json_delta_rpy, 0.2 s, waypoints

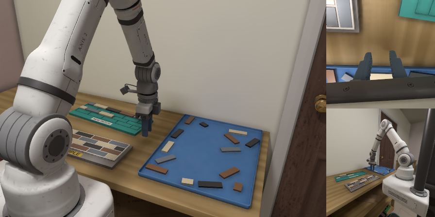R 515 -20 60, 1 0 -100, 99 13 1, 31. Base. Camera -263 -399 549, 84 34 -42, 39 -92 4

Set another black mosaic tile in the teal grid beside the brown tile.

{"arm": {"position": {"x": -24.4, "y": -51.1, "z": 0.8}, "rotation": {"roll": -0.5, "pitch": 0.1, "yaw": 2.5}}, "base": {"forward": -0.1, "left": 0.0, "turn_left": 0.0}}
